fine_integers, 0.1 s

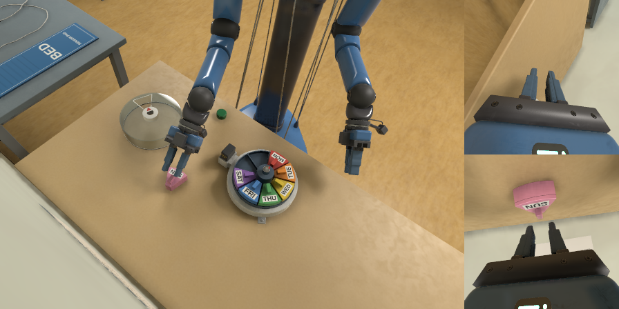R 649 -183 878, 82 -9 -57, 11 99 0, 30. L 455 325 890, 77 22 -60, 57 19 80, 21. Base. Camera 1006 78 1677, -51 -12 -85, -34 94 7
64904,-18306,87828,1197,21776,-589,2993,45504,32484,88998,14278,19441,9540,2080,0,0,0

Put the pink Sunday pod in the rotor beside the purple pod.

65772,-18350,86098,1202,21786,-594,2993,45507,32500,88990,14278,19442,9540,2080,8,-2,-2
